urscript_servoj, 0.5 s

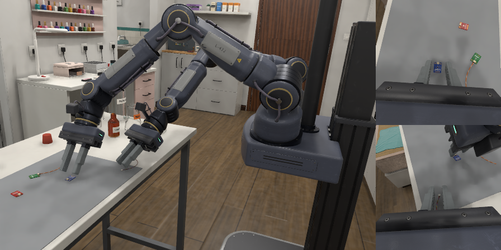R joints -33 89 25 63 26 -4 104, 458 402 29, 25 80 -55, 96 -29 0, 15. L joints 3 59 -32 70 141 -44 102, 558 509 30, -2 59 -81, 100 3 0, 29. Torso joints 511. Camera 10 1087 412, 33 -89 -31, -93 -36 5
servoj([-0.5754, 1.5574, 0.4380, 1.1030, 0.4481, -0.0680, 1.8208]) # right
rq_move(219) # right
servoj([0.0448, 1.0297, -0.5657, 1.2302, 2.4576, -0.7709, 1.7798]) # left
rq_move(187) # left
set_torso([0.511])

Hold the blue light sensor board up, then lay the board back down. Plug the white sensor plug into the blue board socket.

servoj([-0.5518, 1.5988, 0.4654, 1.0853, 0.4227, -0.0791, 1.7984]) # right
servoj([0.0553, 1.0590, -0.5650, 1.2251, 2.4526, -0.7503, 1.7998]) # left
